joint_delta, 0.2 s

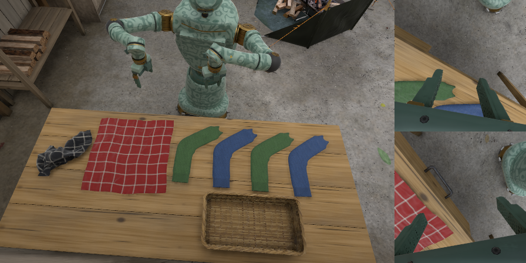R joints 126 45 -85 98 154 -133 24, 542 -231 982, 0 -1 -100, -99 17 -1, 110. L joints 123 33 -79 104 156 -133 152, 501 130 986, 0 0 -100, -49 87 0, 55. Torso joints 158. Base. Camera 1273 234 1900, -46 -11 -88, -25 97 1

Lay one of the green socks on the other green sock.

R501500499500501500501500 L500500500501500500500500 B517504505
